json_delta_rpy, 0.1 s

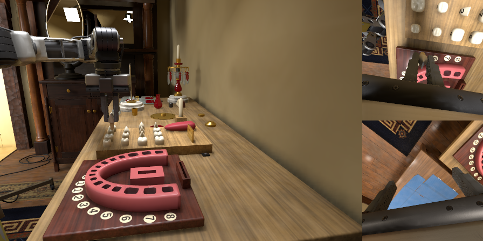R 395 -81 287, 0 0 -100, 0 100 0, 110. L 315 358 135, 0 0 -100, 84 54 0, 16. Base. Camera 779 -109 298, -44 86 -26, 89 46 1

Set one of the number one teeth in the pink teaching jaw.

{"left": {"position": {"x": 11.8, "y": -21.6, "z": -0.5}, "rotation": {"roll": -0.1, "pitch": -0.1, "yaw": -0.7}, "grip": 0.00}}
